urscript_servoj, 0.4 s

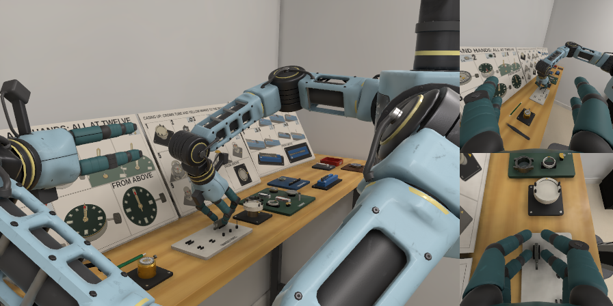R joints 98 30 -118 92 -91 100 77, 455 -245 42, -16 -55 -82, -96 29 0, 13, tips 19 -14 131, 19 15 131, -19 15 131, -19 -15 131. L joints 33 41 -5 90 -55 83 -137, 507 193 280, 10 -99 -7, -97 -11 22, 112, tips 19 66 131, 19 -66 131, -19 -66 131, -19 66 131. Torso joints 712. Base. Camera 152 664 397, 29 -93 -21, -95 -30 1
servoj([1.7138, 0.5195, -2.0546, 1.6030, -1.5963, 1.7474, 1.3360]) # right
rq_move(226) # right
set_thumb([0.019, -0.014, 0.131]) # right
set_index([0.019, 0.015, 0.131]) # right
set_middle([-0.019, 0.015, 0.131]) # right
set_ring([-0.019, -0.015, 0.131]) # right
servoj([0.5835, 0.7213, -0.0939, 1.5744, -0.9592, 1.4492, -2.3880]) # left
rq_move(0) # left
set_thumb([0.019, 0.066, 0.131]) # left
set_index([0.019, -0.066, 0.131]) # left
set_middle([-0.019, -0.066, 0.131]) # left
set_ring([-0.019, 0.066, 0.131]) # left
set_torso([0.712])
set_base([0.000, 0.000, 0.0000])

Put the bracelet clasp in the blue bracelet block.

rq_move(255) # right
set_thumb([0.019, -0.006, 0.131]) # right
set_index([0.019, 0.005, 0.131]) # right
set_middle([-0.019, 0.007, 0.131]) # right
set_ring([-0.019, -0.007, 0.131]) # right
set_base([0.000, 0.000, 0.0002])
